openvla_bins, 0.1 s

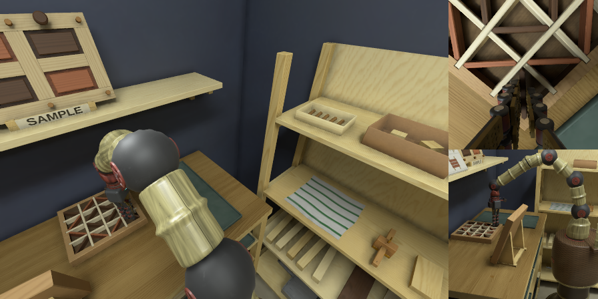R -391 266 849, -1 81 59, 7 -59 81, 7. Base. Camera 774, 0 -81 -59

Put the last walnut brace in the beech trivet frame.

128 129 129 128 128 128 1 128 128 128
